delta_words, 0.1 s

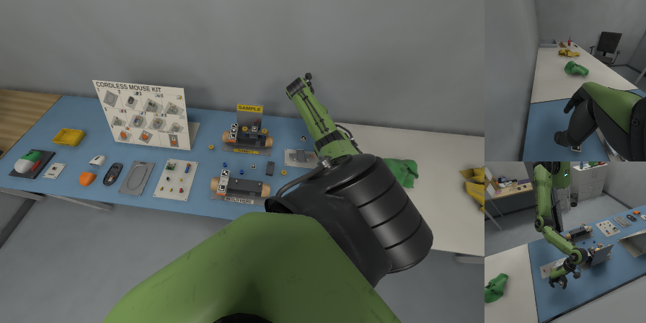R 354 584 571, 25 88 40, 80 4 -60, 26, tips 15 18 124, 15 75 126, 6 43 74, -10 41 66. Base. Camera 723, 0 88 48, 100 0 0

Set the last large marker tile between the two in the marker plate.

R left 1 down 22 near 10 tipnear 9 ccw 1 tipleft 3t500500501i500499500m500500500r500500499 B500500500
